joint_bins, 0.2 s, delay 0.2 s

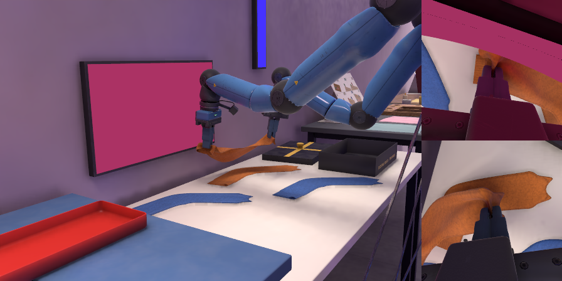R joints -6 25 96 2 -111 56, 595 -158 136, 17 4 -98, -74 -65 -16, 4. L joints -10 46 58 -1 -99 18, 699 108 135, 11 -1 -99, 13 -99 2, 3. Torso joints 642. Base. Camera -141 1178 403, 60 -78 -18, -79 -61 -3

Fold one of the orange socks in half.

127 125 115 126 128 129 17 127 122 122 128 131 128 1 128 128 128 128
